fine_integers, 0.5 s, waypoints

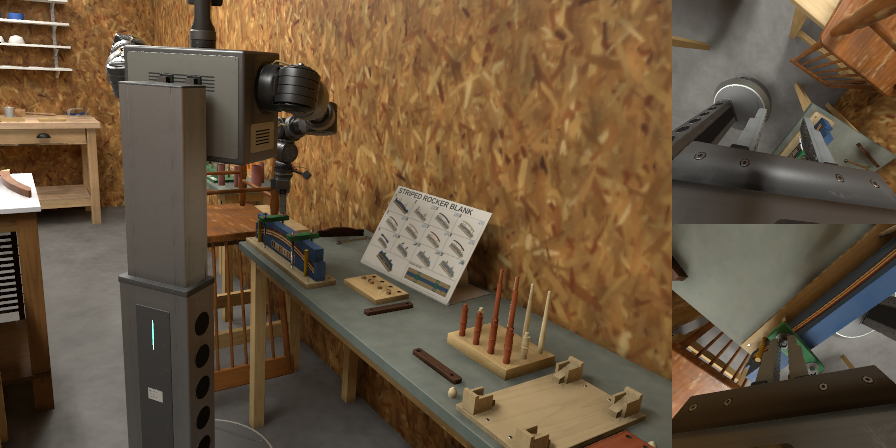R 547 21 155, 0 0 -100, -91 -41 0, 12. L 448 316 307, 0 0 -100, 95 -32 0, 48. Base. Camera -1223 -903 667, 89 36 -27, 39 -92 5
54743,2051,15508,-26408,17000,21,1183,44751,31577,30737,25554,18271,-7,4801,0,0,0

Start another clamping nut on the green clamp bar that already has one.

54773,2069,15477,-12936,28626,-7,0,44758,31593,30721,25553,18273,-6,4801,2,-1,0
